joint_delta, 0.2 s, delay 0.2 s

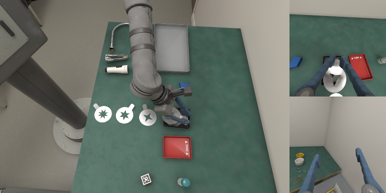R joints -15 57 74 139 -141 86 -26, 396 -538 440, 98 -17 -7, -13 -90 41, 124. L joints 98 24 -115 82 -144 72 68, 749 159 72, 64 15 -75, 23 -97 0, 17. Camera 714 -104 716, -21 37 -91, 87 49 0

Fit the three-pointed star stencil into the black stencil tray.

L474470487437484530552494
